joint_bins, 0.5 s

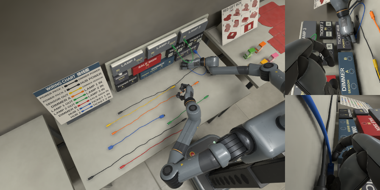R joints 54 34 -85 59 33 19 -18, 729 -34 9, 78 23 -59, -10 97 23, 16, tips 17 24 108, 26 68 109, 6 44 75, -13 40 67. L joints -3 69 -37 139 -19 -40 21, 492 176 167, 74 26 -62, -48 85 -22, 14, tips 18 -25 107, 26 -68 109, 6 -44 75, -13 -40 66. Torso joints 642. Base. Camera 95 638 1279, 38 -19 -90, -45 -89 0

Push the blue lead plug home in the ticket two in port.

128 127 127 126 128 129 128 15 128 131 128 128 121 128 128 128 128 128 128 128 128 128 128 128 128 128 128 38 128 128 128 128 128 128 128 128 128 128 128 128 128 128 128 128
